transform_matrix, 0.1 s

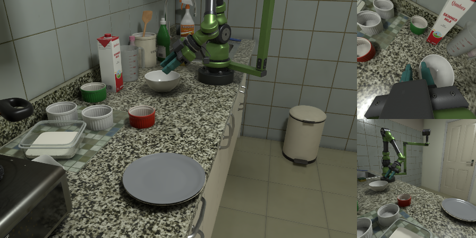R 331 23 133, 48 -57 -67, -47 -81 35, 26. Camera 1073 879 476, -62 -65 -45, -73 69 0
matrix: 0.739 -0.474 0.479 0.331 -0.152 -0.810 -0.567 0.023 0.656 0.346 -0.671 0.133; gripper: 0.026

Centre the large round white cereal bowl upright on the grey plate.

matrix: 0.722 -0.531 0.443 0.326 -0.232 -0.789 -0.569 0.014 0.652 0.309 -0.693 0.119
